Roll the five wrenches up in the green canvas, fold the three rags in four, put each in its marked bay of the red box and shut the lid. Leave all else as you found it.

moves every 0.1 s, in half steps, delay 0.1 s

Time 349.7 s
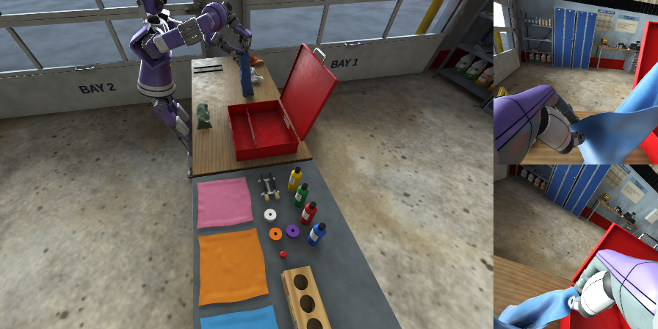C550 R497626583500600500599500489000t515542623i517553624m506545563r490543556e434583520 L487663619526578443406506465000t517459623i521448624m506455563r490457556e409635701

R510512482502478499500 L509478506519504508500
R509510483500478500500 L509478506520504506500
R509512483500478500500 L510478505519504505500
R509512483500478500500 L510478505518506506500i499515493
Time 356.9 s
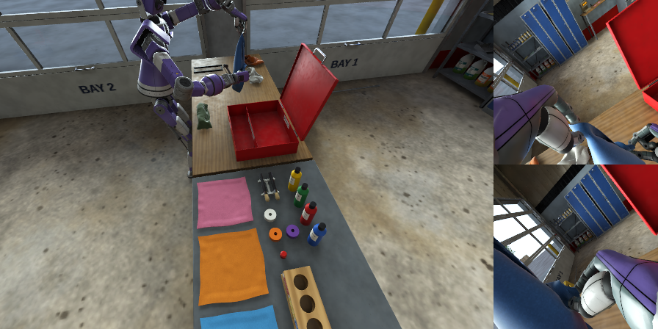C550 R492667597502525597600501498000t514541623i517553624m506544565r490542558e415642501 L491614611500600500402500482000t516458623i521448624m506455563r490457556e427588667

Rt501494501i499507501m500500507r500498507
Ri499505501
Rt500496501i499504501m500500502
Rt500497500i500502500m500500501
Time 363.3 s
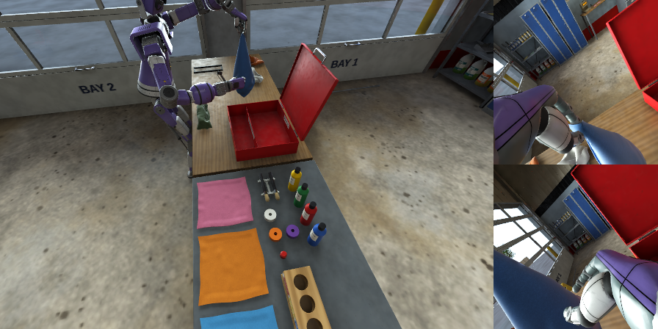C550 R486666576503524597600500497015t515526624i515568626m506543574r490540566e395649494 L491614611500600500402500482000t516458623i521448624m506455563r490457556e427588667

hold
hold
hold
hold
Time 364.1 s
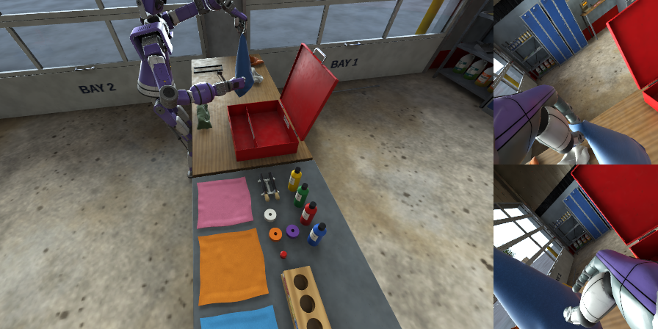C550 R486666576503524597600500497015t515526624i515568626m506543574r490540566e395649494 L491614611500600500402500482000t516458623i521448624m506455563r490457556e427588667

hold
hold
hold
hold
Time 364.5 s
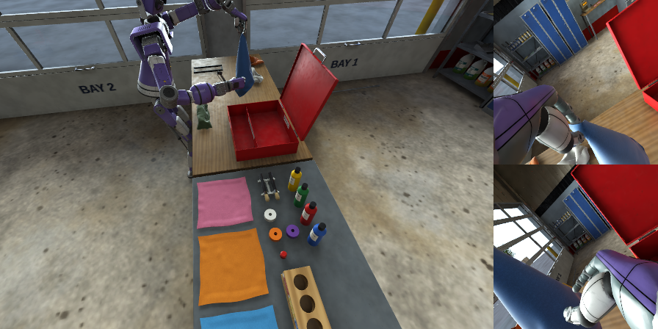C550 R486666576503524597600500497015t515526624i515568626m506543574r490540566e395649494 L491614611500600500402500482000t516458623i521448624m506455563r490457556e427588667

hold
hold
hold
R495500496500496500500 L493498500499512498500
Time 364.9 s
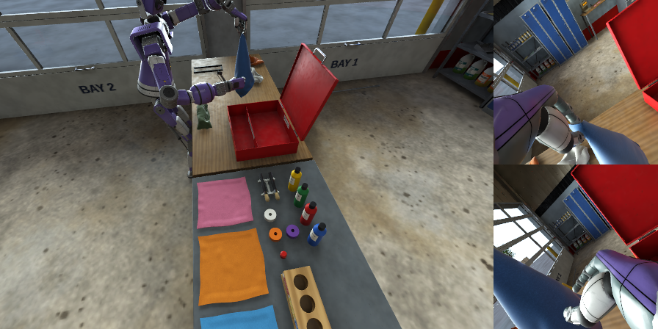C550 R486666576503524597600500497015t515526624i515568626m506543574r490540566e395649494 L491614611500600500402500482000t516458623i521448624m506455563r490457556e427588667

R491500494500492500500 L487496501499524498500
R489498493500490500500 L483496503500528500500
R489498493500490500500i500499500 L482498501499528503500
R490498492500490500500t500501500 L484498500498528501500
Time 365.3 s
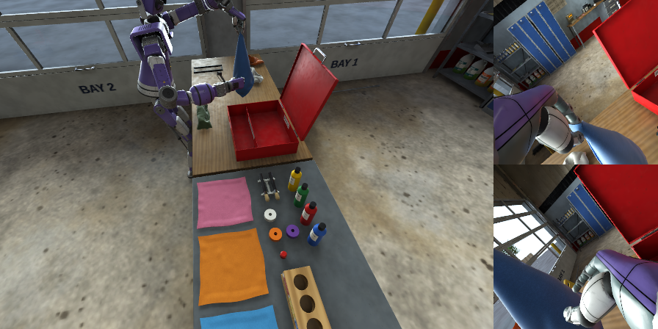C550 R484666574498524597600500502015t515526624i515568626m506543574r490540566e394650494 L488613611501600500400501499000t516458623i521448624m506455563r490457556e426589672

R490498492500490500500 L484496500500530500500
R490498492500490500500 L484496500500530500500e493502523
R490498492500490500500 L484496500500528500500
R490498492500490500500 L485496502500528500500
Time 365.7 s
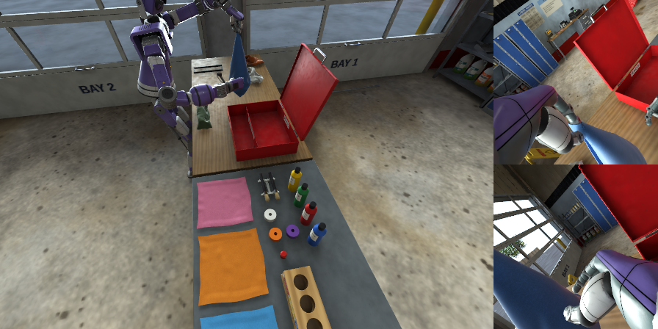C550 R481666572491525596600499510014t515527624i515567626m506543574r490540566e393651495 L484613611501600500402501521000t515457623i521448624m506455563r490457556e425591677

R490498492500490500500 L484498500499528503500
R490498492500490500500 L484496500499528503500
R489498493500490500500 L484496500500528500500
R489498493500490500500 L485496502500528500500
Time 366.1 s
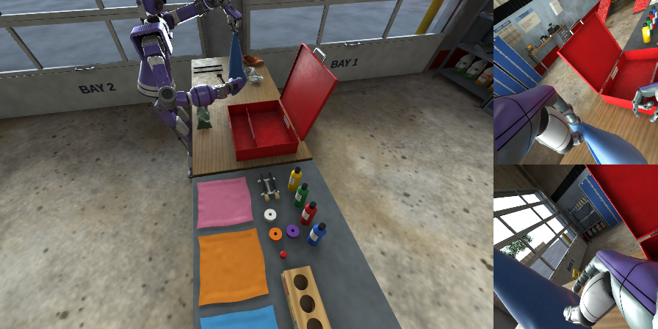C550 R479665571483525595598499517013t515527624i515567626m506543574r490540566e393651495 L481612611500600500409500542000t515457622i521448624m506455563r490457556e424593681

R490498492498488501500 L485496502500528500500
R490498492498488501500 L484496500500530500500
R490498492500490500500 L484496500500530500500
R490498492500490500500 L484498500500528500500
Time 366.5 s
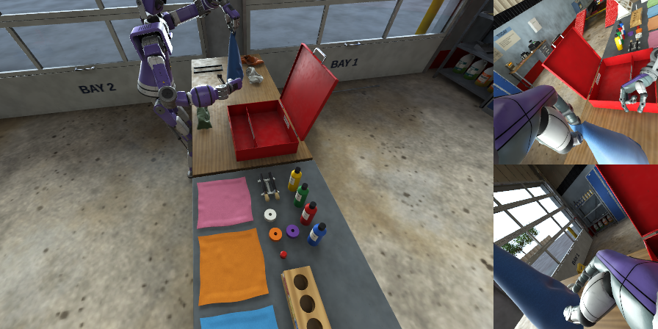C550 R476665569476525594597500525013t515527624i515567626m506543574r490540566e394651495 L477611611501600500419501559000t515457622i521448624m506455563r490457556e423595684

R490498492500490500500i500499500 L484496500498528501500
R490498492500490500500t500501500 L484496500498528501500
R490498495500490500500 L485498502500528500500
R493500500500492500500 L486500504501528502500
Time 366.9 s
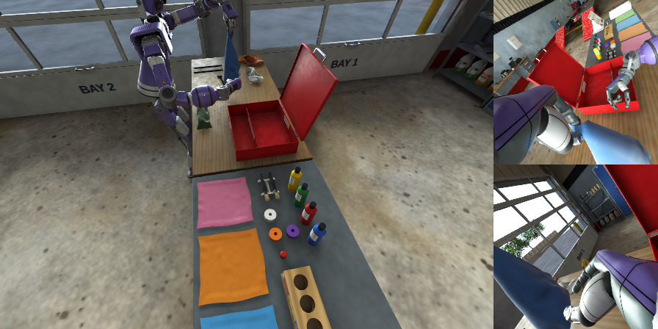C550 R474664567469525592595500533013t515527624i515566626m506543574r490540566e395650495 L473610611501600499436501577000t515457622i521448624m506455563r490457556e423598685

R496502505500492500500 L488498503501528502500
R498502508500492500500 L488498503500528500500
R498502508500492500500 L488500503500530500500e501502502
R496502509500492500500 L489502504500528500500
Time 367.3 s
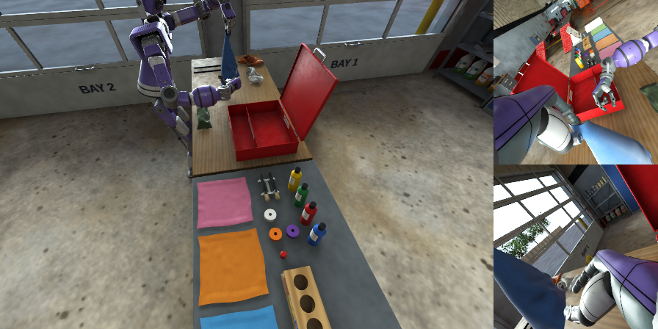C550 R473665568463525589592500538012t515527624i515566626m506543574r490540566e396651496 L470610612500600499454501589000t515457622i521448624m506455563r490457556e423600685

R496502509500492500500 L489500504500528500500
R498500508500492500500 L488498503500530500500
R498502508500492500500 L488502503501530502500
R498502508500492500500 L489500504501530502500
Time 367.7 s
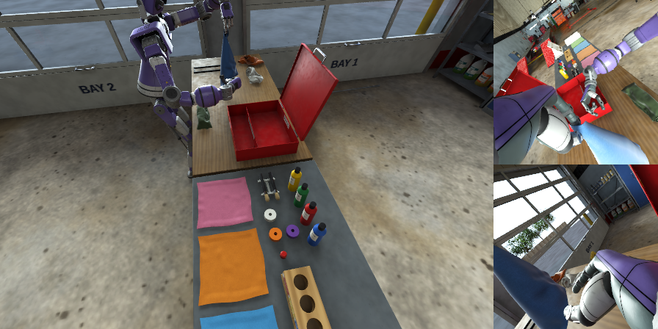C550 R472665570458525587590500544012t515527624i515566626m506543574r490540566e399652497 L468610613500600499475501597000t515457622i521448624m506455563r490457556e424600685

R496502509500490500500 L489500504500530500500
R496502509500492500500 L488500503500528500500
R498502508500492500500 L488500503500528500500
R497502507500492500500 L488500503500528500500
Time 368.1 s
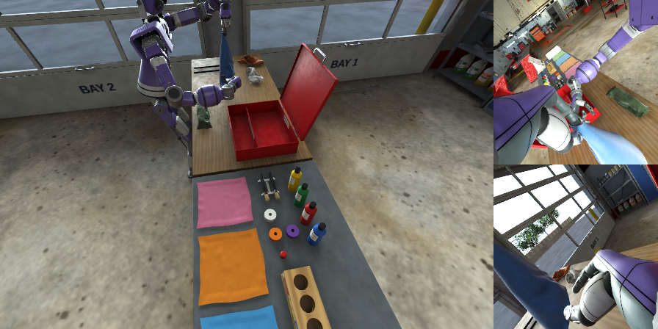C550 R471665571452525584587500550012t515527624i515566626m506543574r490540566e401653499 L465610614500600499498501600000t515457622i521449624m506455563r490457556e425602682

R495502508500492500500 L489500504500530500500
R496502509500492500500 L489500504500530500500
R496502509500492500500i500499500 L488500503501530502500
R498502508500492500500 L488500503501528502500
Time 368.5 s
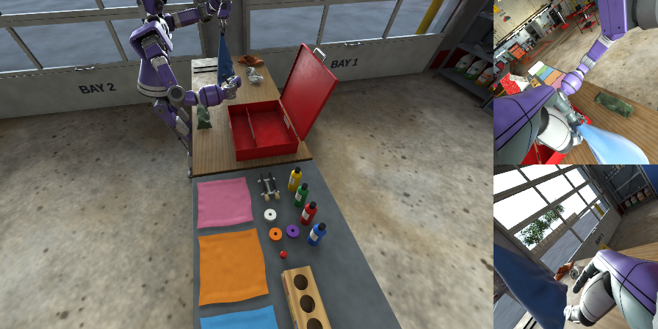C550 R470666573447525581584500555012t515527624i515566626m506543574r490540566e404654501 L462610615500600499520501598000t515457622i521449624m506455563r490457556e426602680

R498502508500492500500 L488500503500530500500e503492486
R498502508500492500500 L489500504502528499500e500484493
R496500509500492500500 L488500503502528499500e499480494
R496502509498492501500 L489502504500528500500e500480496
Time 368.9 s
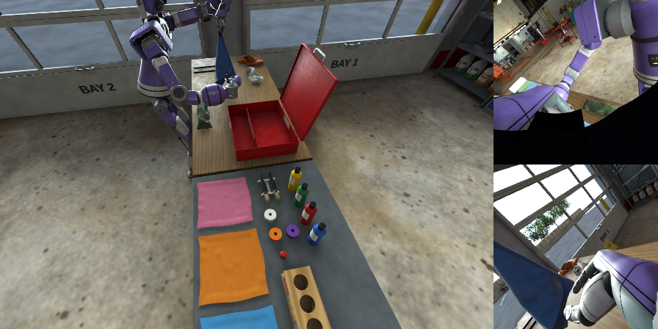C550 R469666575442525577580500560012t515527624i515565626m506543574r490540566e406654503 L460610615500600500541500591000t515457622i521449624m506455563r490457556e427601677

R498502508499492498500 L488500503500528500500e499478494
R498502508500492500500 L489500504501530502500e499478491
R495500508500492500500 L488498503500528500500e500480488
R498502504 L494500501500516500500e499490494
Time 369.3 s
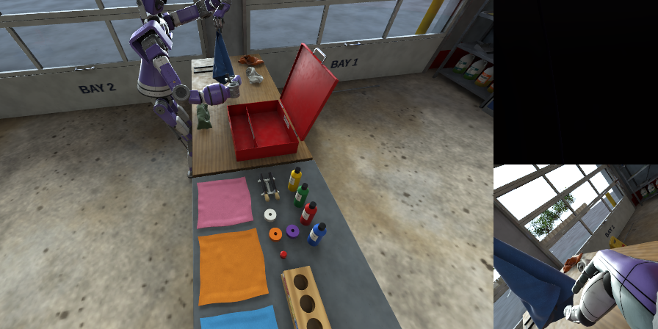C550 R468667577437525574576500565012t515527624i515565626m506543574r490540566e409655506 L457610616500600499561501580000t514457622i521449624m506455563r490457556e426596676

hold
hold
hold
hold
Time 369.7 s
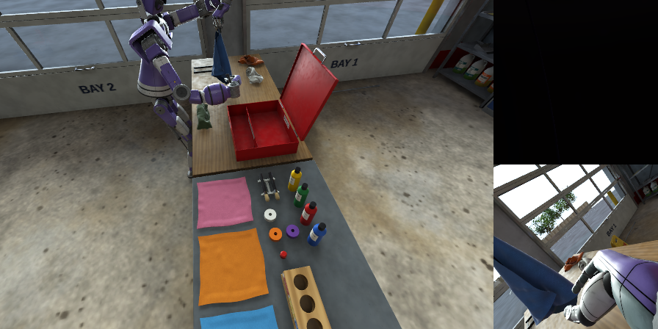C550 R468667577436525573575500566012t515527624i515565626m506543574r490540566e409655506 L457610616500600499564501577000t514457622i521449624m506455563r490457556e426595675

hold
hold
hold
hold
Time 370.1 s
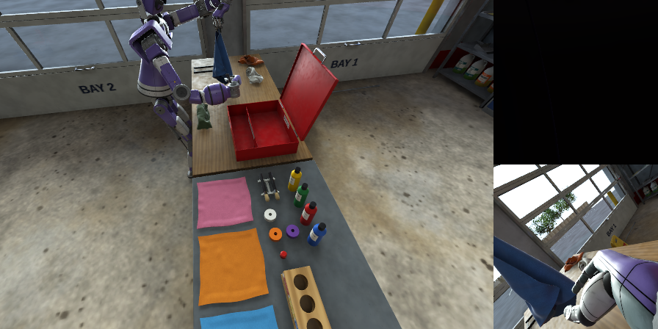C550 R468667577436525573575500566012t515527624i515565626m506543574r490540566e409655506 L457610616500600499564500577000t514457622i521449624m506455563r490457556e426595675

hold
hold
hold
hold
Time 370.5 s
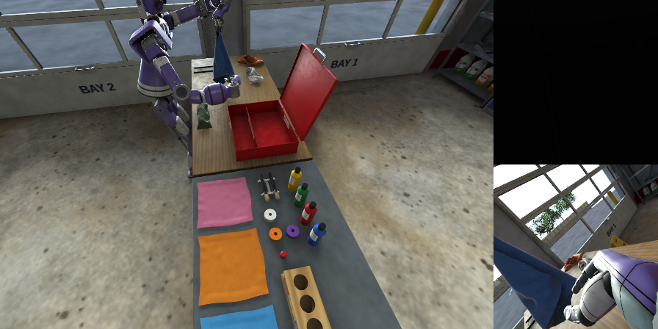C550 R468667577436525573575500566012t515527624i515565626m506543574r490540566e409655506 L457610616500600499564500577000t514457622i521449624m506455563r490457556e426595675

hold
hold
hold
hold
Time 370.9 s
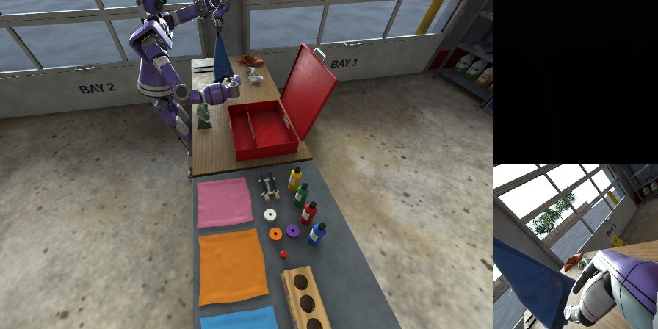C550 R468667577436525573575500566012t515527624i515565626m506543574r490540566e409655506 L457610616500600499564500577000t514457622i521449624m506455563r490457556e426595675

hold
hold
hold
hold
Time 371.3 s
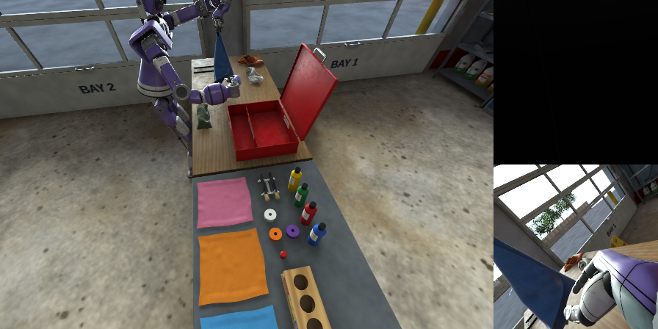C550 R468667577436525573575500566012t515527624i515565626m506543574r490540566e409655506 L457610616500600499564500577000t514457622i521449624m506455563r490457556e426595675

hold
hold
hold
hold
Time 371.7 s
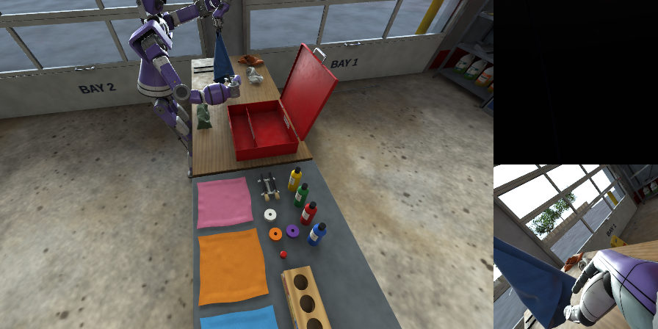C550 R468667577436525573575500566012t515527624i515565626m506543574r490540566e409655506 L457610616500600499564500577000t514457622i521449624m506455563r490457556e426595675

hold
hold
hold
hold
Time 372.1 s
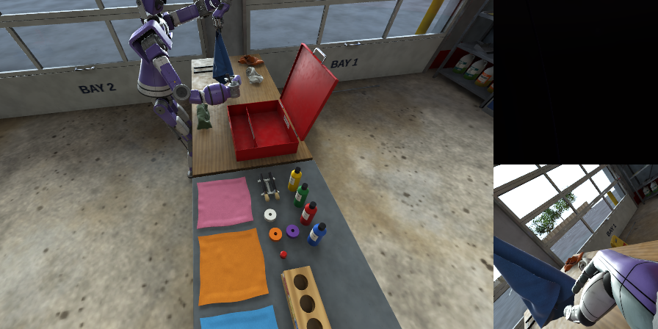C550 R468667577436525573575500566012t515527624i515565626m506543574r490540566e409655506 L457610616500600499564500577000t514457622i521449624m506455563r490457556e426595675

hold
hold
hold
hold
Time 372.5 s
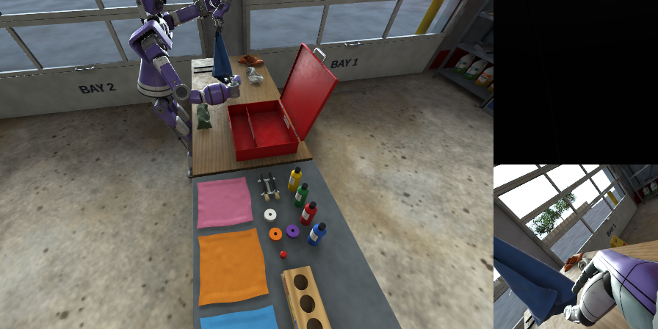C550 R468667577436525573575500566012t515527624i515565626m506543574r490540566e409655506 L457610616500600499564500577000t514457622i521449624m506455563r490457556e426595675

hold
hold
hold
hold
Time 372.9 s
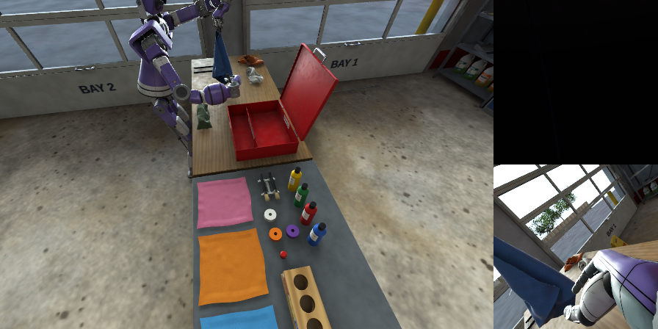C550 R468667577436525573575500566012t515527624i515565626m506543574r490540566e409655506 L457610616500600499564500577000t514457622i521449624m506455563r490457556e426595675

hold
hold
hold
hold
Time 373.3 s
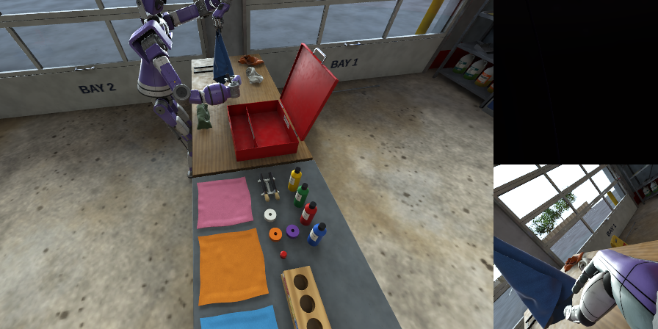C550 R468667577436525573575500566012t515527624i515565626m506543574r490540566e409655506 L457610616500600499564500577000t514457622i521449624m506455563r490457556e426595675

hold
hold
hold
hold
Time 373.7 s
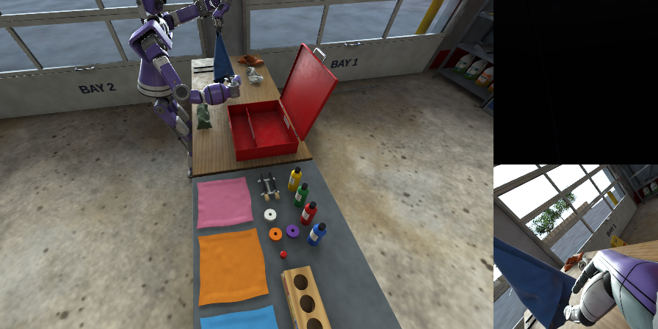C550 R468667577436525573575500566012t515527624i515565626m506543574r490540566e409655506 L457610616500600499564500577000t514457622i521449624m506455563r490457556e426595675

hold
hold
hold
L498500501493500492500
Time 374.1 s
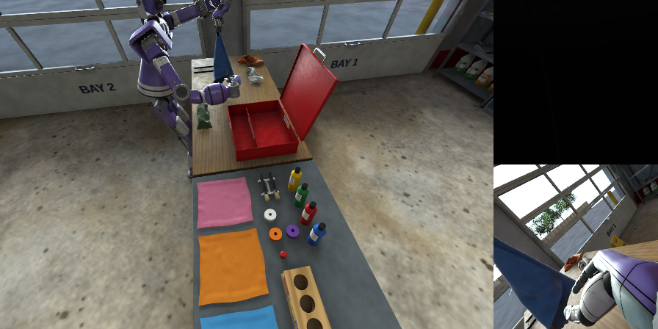C550 R468667577436525573575500566012t515527624i515565626m506543574r490540566e409655506 L457610616500600499564500577000t514457622i521449624m506455563r490457556e426595675

L498500501489500486500
L498498504485500483500
L498498504485502483500
L499500503485502483500
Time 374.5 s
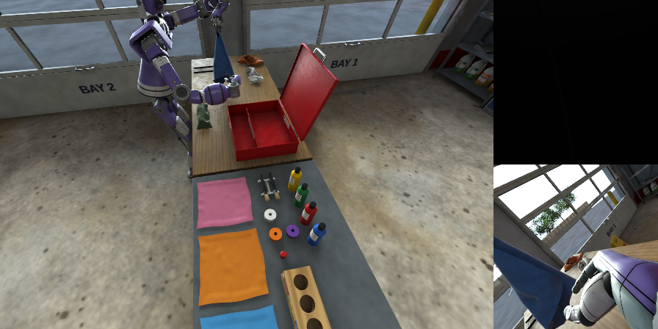C550 R468667577436525573575500566012t515527624i515565626m506543574r490540566e409655506 L457610616509599492564500577000t514457622i521449624m506455563r490457556e425597680

R500500500 L499500503485500483500
L498500504485500483500
L498500504485500483500
L499500503486500485500
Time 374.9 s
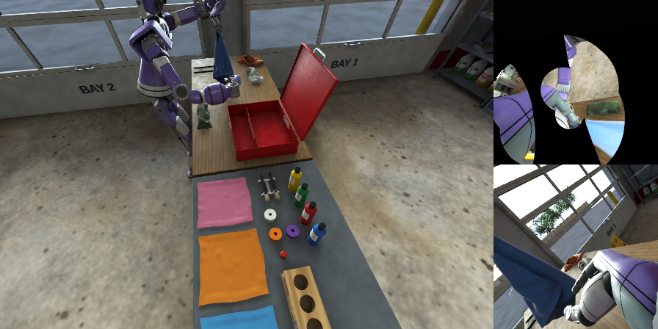C550 R468667577436525573575500566012t515527624i515565626m506543574r490540566e409655506 L457610616524595480565500576000t515457622i521449624m506455563r490457556e423600687

L499498503486500485500
L499500503485500483500
L498500501485500483500
L498502501485500483500e483518529
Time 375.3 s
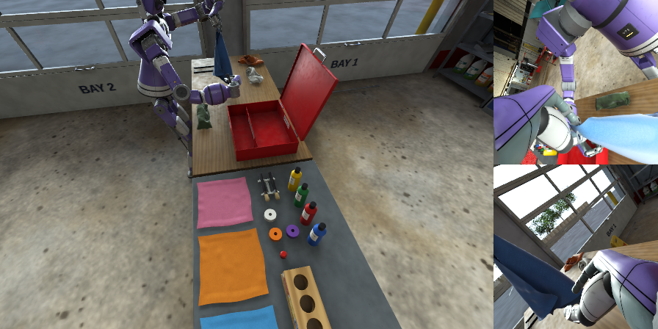C550 R468667577436525573575500566012t515527624i515565626m506543574r490540566e409655506 L457609616535589470564500577000t515457622i521449624m506455563r490457556e420605693

L499500503485500483500
L498500504485500483500
L498500504485500483500
L499502503485500483500
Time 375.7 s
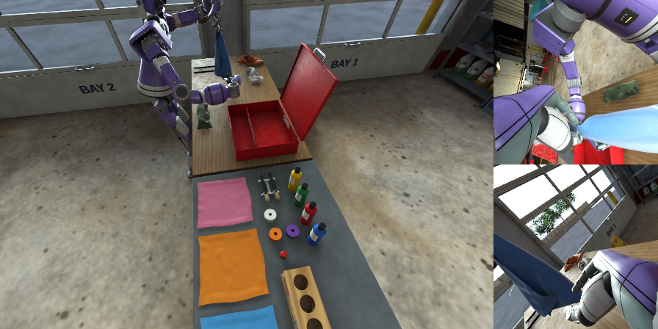C550 R468667577436525573575500566012t515527624i515565626m506543574r490540566e409655506 L457609617546580461564500577000t515457622i521449624m506455563r490457556e416609698

L499502503485500483500
L498502501485502483500
L498502501486502485500
L500502500492500491500
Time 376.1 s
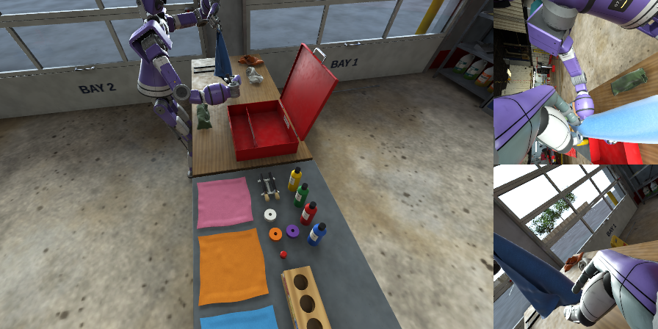C550 R468667577436525573575500566012t515527624i515565626m506543574r490540566e409655506 L457609617556568453565500576000t515457622i521449624m506455563r490457556e412615703

L501500502
hold
hold
hold
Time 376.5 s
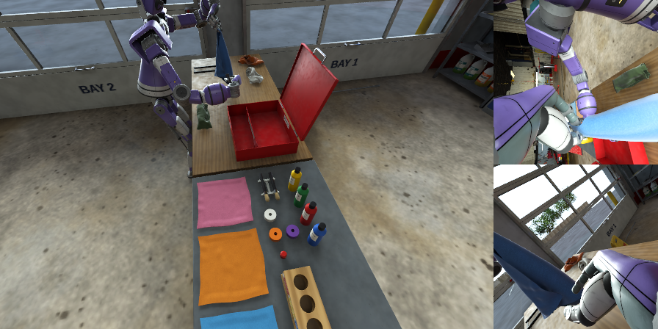C550 R468667577436525573575500566012t515527624i515565626m506543574r490540566e409655506 L457609617558565451564500577000t515457622i521449624m506455563r490457556e411617704

hold
hold
hold
hold
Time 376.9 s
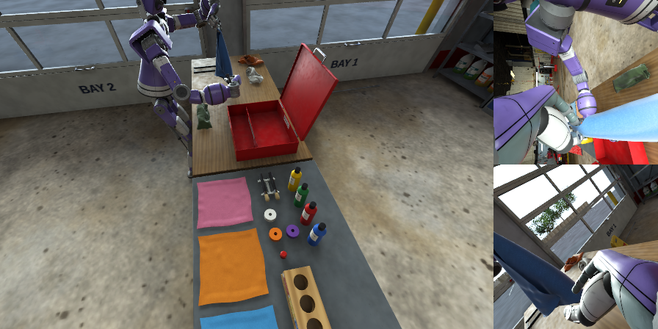C550 R468667577436525573575500566012t515527624i515565626m506543574r490540566e409655506 L457609617558566451564500576000t515457622i521449624m506455563r490457556e411617704

hold
hold
hold
hold
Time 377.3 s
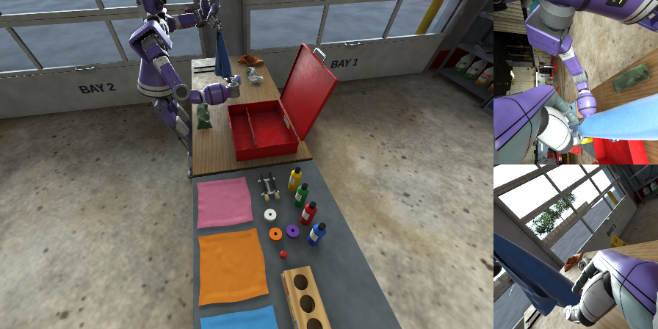C550 R468667577436525573575500566012t515527624i515565626m506543574r490540566e409655506 L457609617558566451564500576000t515457622i521449624m506455563r490457556e411617704

hold
R498500501
R495500503500508500500
R492500507500516500500
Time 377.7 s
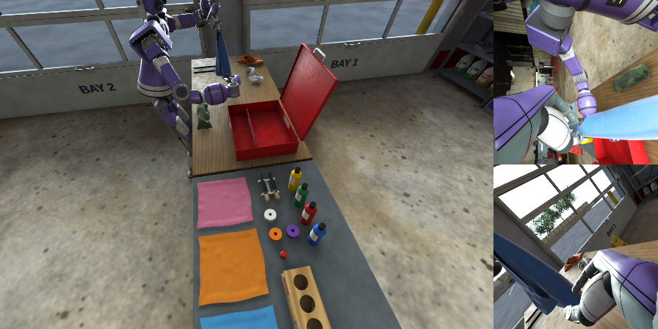C550 R468667577437525573576500565012t515527624i515565626m506543574r490540566e409655506 L457609617558566451564500576000t515457622i521449624m506455563r490457556e411617704

R489498509500518500500
R488498507500520500500
R488500507500520500500
R489500509500520500500e467492476
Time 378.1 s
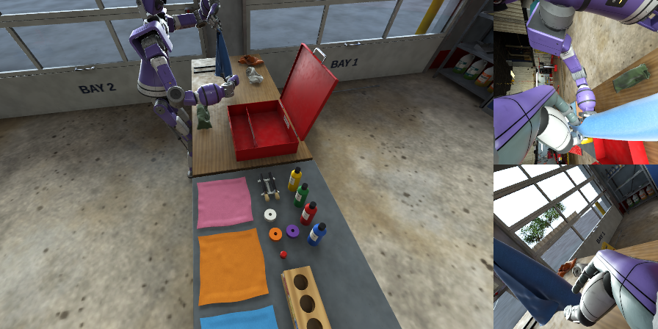C550 R466667579448526582585500553012t515527624i515565626m506543574r490540566e402655501 L457609617558566451564500576000t515457622i521449624m506455563r490457556e411617704

R489500509501520502500e469490476
R489500509501518502500
R489498509502520499500
R489498509500520500500
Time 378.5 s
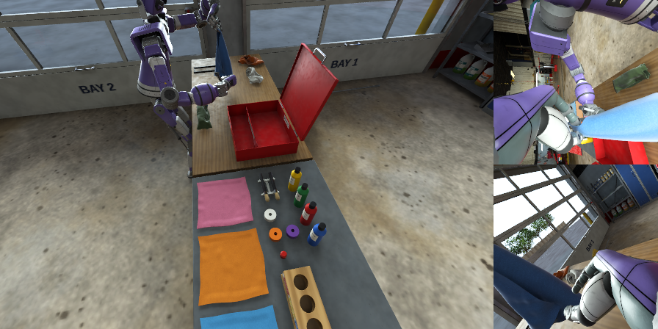C550 R464666581461525588591500541012t515527624i515565626m506543574r490540566e395653496 L457609617558566451564500576000t515457622i521449624m506455563r490457556e411617704

R486500508500520500500
R487500510500520500500
R489500509500518500500
R489500509500518500500
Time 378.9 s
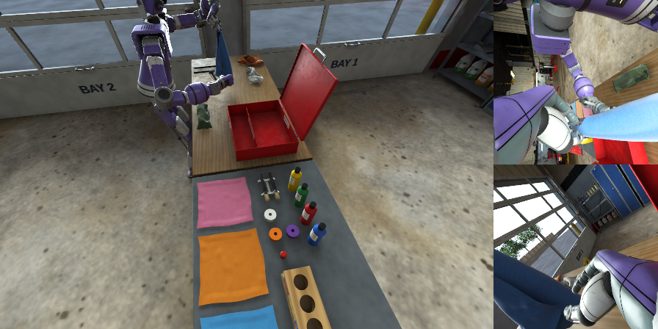C550 R462666584475525593597500526012t515527624i515565626m506543574r490540566e389650492 L457609617558566451564500576000t515457622i521448624m506455563r490457556e411617704

R489500509500520500500
R487500510500520500500
R488500512500518500500
R490500511500518500500
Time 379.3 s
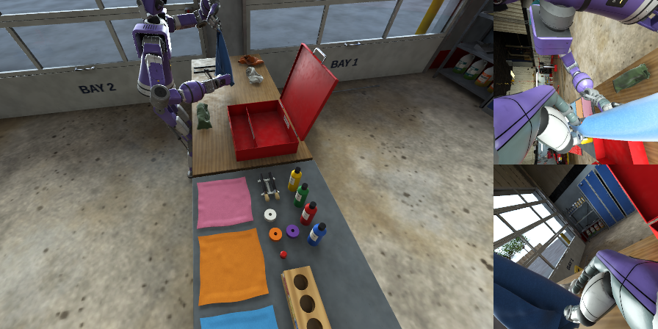C550 R459666586489525596599500511012t515527624i515565626m506543574r490540566e385646489 L457609617558566451564500576000t515457622i521448624m506455563r490457556e411617704

R490500511502518499500
R489498509502518499500
R493500504500512500500
hold
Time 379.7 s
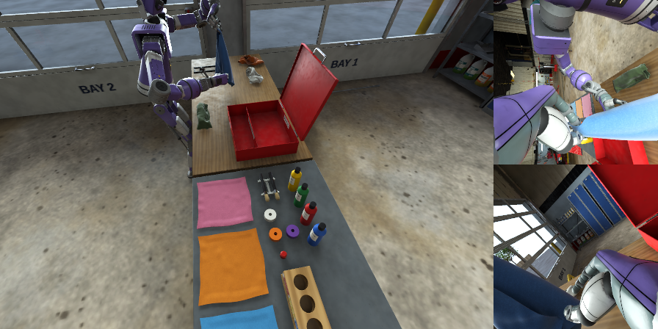C550 R458666588502525597600500498012t515527624i515565626m506543574r490540566e388637486 L457609617558566451564500576000t515457622i521448624m506455563r490457556e411617704

hold
hold
R502502508501488502500
R506504513501474502500
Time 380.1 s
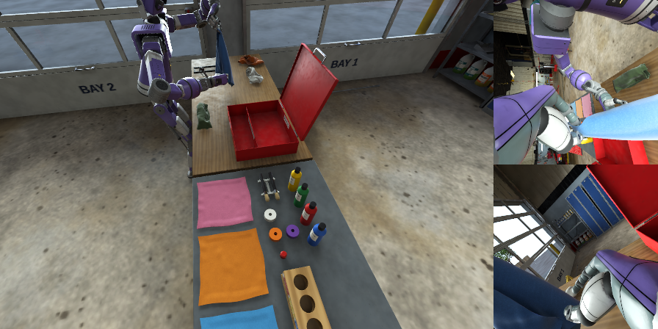C550 R458666588501525597600500499012t515527624i515565626m506543574r490540566e389636485 L457609617558566451564500576000t515457622i521448624m506455563r490457556e411617704

R509506511501470502500
R508506509501472502500
R507506512503472501500
R508506514502472499500
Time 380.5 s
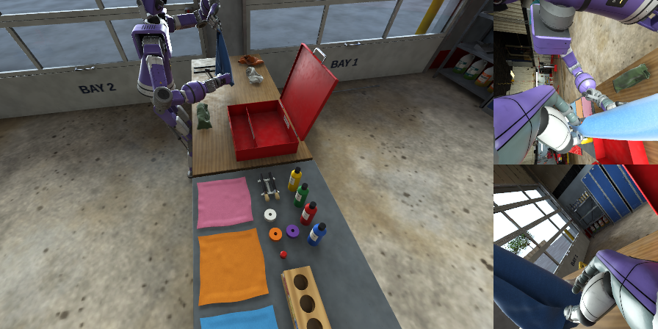C550 R458667591480524595598501520012t515527624i515565626m506543574r490540566e387650492 L457609617558566451564500576000t515457622i521448624m506455563r490457556e411617704

R508504514502470499500
R508504514501470502500
R508506514501470502500e546514530
R508506514500472500500
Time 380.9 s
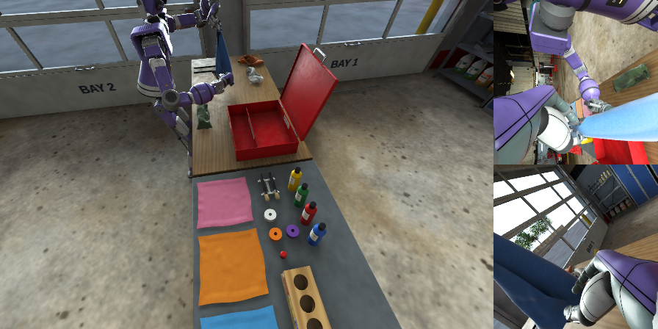C550 R459668594459522588591501542012t515527624i515565626m506543574r490540566e394658499 L457609617558566451564500577000t515457622i521448624m506455563r490457556e411617704

R507504515500472500500
R507506515501470502500
R507506515503470501500
R507506515502472499500
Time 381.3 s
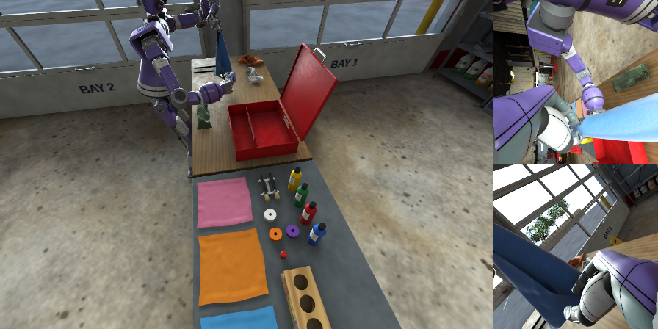C550 R460670596440521577579501561012t515527624i515565626m506543574r490540566e404660507 L457609617558566451564500577000t515457622i521448624m506455563r490457556e411617704

R507506515500472500500
R505504516500472500500
R499504514500484500500
R491504512
